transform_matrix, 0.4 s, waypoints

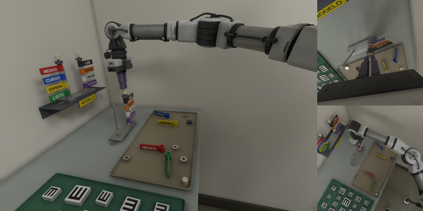R 886 171 205, -1 0 -100, 43 -90 0, 7. Camera 256 467 381, 73 -57 -38, -63 -78 -5
matrix: 0.902 0.432 -0.008 0.886 0.432 -0.902 0.002 0.171 -0.006 -0.005 -1.000 0.205; gripper: 0.007

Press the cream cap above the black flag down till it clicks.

matrix: 0.899 0.438 0.001 0.886 0.438 -0.899 0.004 0.171 0.002 -0.003 -1.000 0.203; gripper: 0.000
